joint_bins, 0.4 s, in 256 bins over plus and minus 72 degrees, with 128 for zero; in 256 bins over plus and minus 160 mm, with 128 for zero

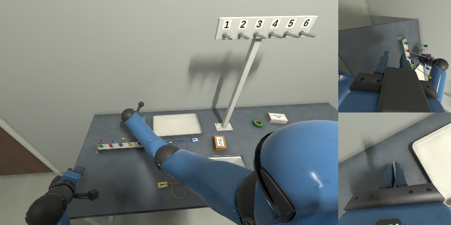R joints -9 43 47 -29 -68 -124, 760 -206 18, 44 -39 -81, -66 -75 0, 11. L joints -9 -5 140 0 -87 52, 493 148 159, 73 -12 -67, 43 -69 58, 34. Torso joints 614. Base. Head -29 44. Camera 100 -39 744, 63 -34 -70, -48 -88 0

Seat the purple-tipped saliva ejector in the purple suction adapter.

128 127 129 128 128 128 12 128 128 128 128 128 128 92 128 128 128 128 128 128
